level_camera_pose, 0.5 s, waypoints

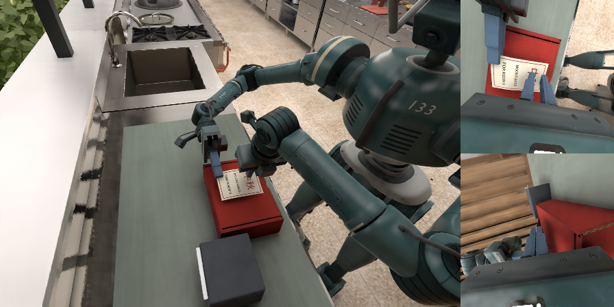R -12 478 418, 26 21 -94, -6 98 20, 0. L 77 462 415, -8 94 33, 97 0 26, 13. Base. Camera 588, 3 69 72, 100 -4 0
R497620355526521406494598520000 L519616354492594533597500526013 B500500500

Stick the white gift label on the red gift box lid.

R497622354526521406494598521000 L519623354492594533597500526013
